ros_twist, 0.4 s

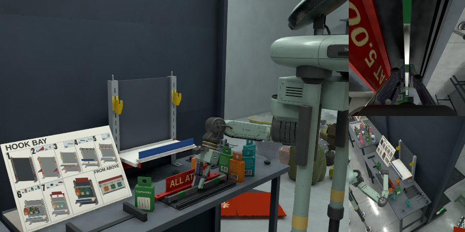R 561 81 35, 1 37 -93, -100 0 -1, 10. Base. Camera -328 1067 575, 71 -68 -19, -69 -72 0

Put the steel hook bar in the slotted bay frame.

twist: {linear: {x: 0.004, y: 0.000, z: 0.037}, angular: {x: 0.00, y: 0.00, z: 0.00}}
gripper: {position: 0.000}
cmd_vel: {linear: {x: 0.000, y: 0.000}, angular: {z: 0.000}}
